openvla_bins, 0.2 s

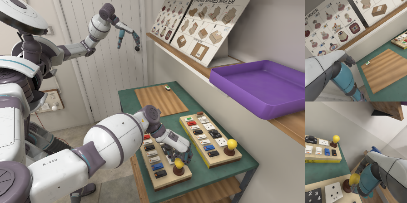R 117 256 711, 13 85 50, 89 12 -44, 22, tips 20 29 153, 23 87 155, 9 56 78. L -177 -413 1199, 2 83 55, -96 18 -23, 119, tips 22 14 152, 30 -130 154, 6 -130 154. Base. Camera 727, -2 -83 -55

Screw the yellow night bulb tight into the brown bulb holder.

128 128 128 128 128 128 14 126 122 130 127 134 130 128 128 128 128 128 128 128 128 128 255 128 128 128 128 128 128 128 128 128 128 128 128
